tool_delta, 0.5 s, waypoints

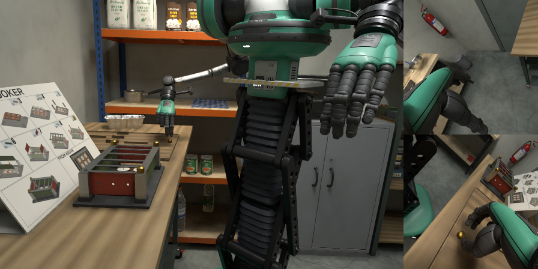R -127 277 1143, 0 100 -1, 3 -1 -100, 29, tips 15 25 124, 24 69 126, 6 68 125, -10 40 66, -22 39 60. L 219 77 419, 1 100 0, 66 0 75, 96, tips 15 12 123, 21 -106 124, 4 -106 125, -13 -107 122, -28 -104 102. Base. Camera 1191, 1 24 97, 100 -3 0

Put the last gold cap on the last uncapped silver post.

R500502528501500501500t500500500i500501500m500499500r500500499l500500500 L500500500500500500500 B500500500
